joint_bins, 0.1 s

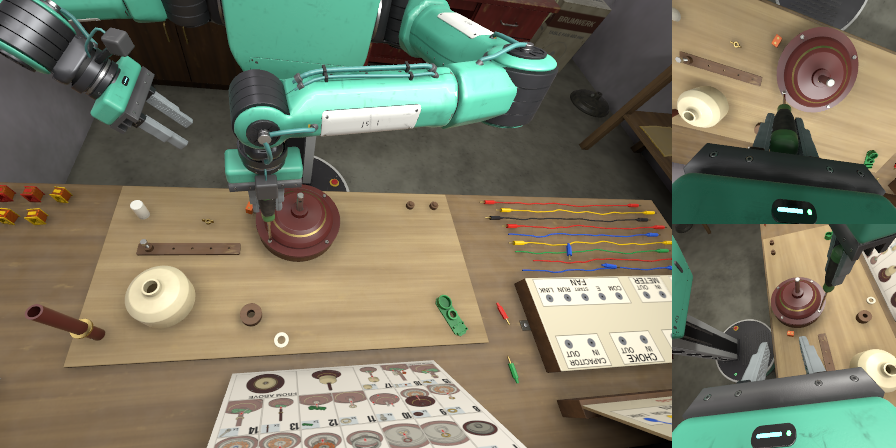R joints 79 76 -63 130 -57 69 -38, 413 -216 260, 0 67 -74, 100 1 1, 44. L joints 105 11 -95 93 104 -87 89, 536 -61 216, 0 0 -100, -13 99 0, 29. Torso joints 575. Base. Camera 848 -26 694, -49 16 -86, 6 99 15

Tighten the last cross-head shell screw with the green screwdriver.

128 128 128 128 128 128 128 103 132 127 123 128 131 132 170 0 128 128 128 128
